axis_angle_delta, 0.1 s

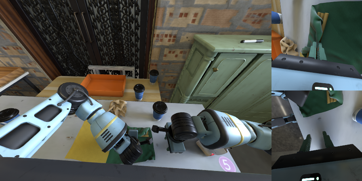R 304 -153 114, 0 -1 -100, 100 4 0, 40. L 359 27 36, 57 -1 -82, -82 0 -57, 6. Base. Head 3 45. Camera 161 4 630, 71 4 -71, 5 -100 0

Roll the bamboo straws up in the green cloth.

left position: -0.2 0.0 -0.1; gripper: 0.6
base: 0.0 0.0 0.0
